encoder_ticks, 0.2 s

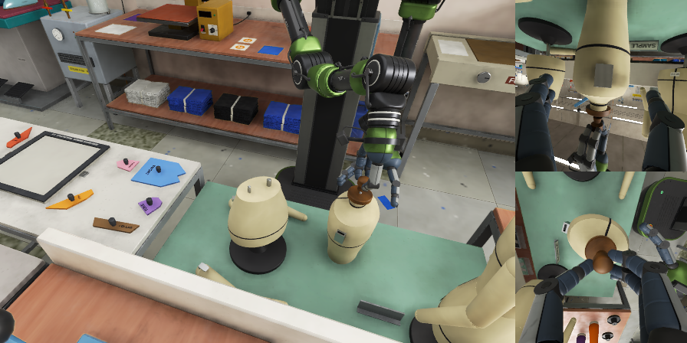R joints -35 50 66 -13 -83 -160, 659 156 271, -6 -2 -100, -97 -22 7, 17, tips 0 -17 143, 12 18 146, -12 17 145. L joints -10 -15 118 -51 -46 -53, 577 178 173, 89 -27 -38, 29 96 0, 126, tips 0 75 145, 12 -74 147, -12 -74 147. Torso joints 567. Base. Camera 1229 81 742, -72 -24 -65, -31 95 1
1652,2622,2801,1899,1109,227,17,0,-17,143,12,18,146,-12,17,145,1930,1877,3390,1469,1526,1449,126,0,75,145,12,-74,147,-12,-74,147,567,0,0,2048

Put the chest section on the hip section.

1652,2622,2801,1899,1109,227,2,0,9,130,12,-8,134,-12,-8,134,1928,1897,3364,1463,1529,1457,126,0,75,146,12,-74,147,-12,-74,147,567,0,0,2048
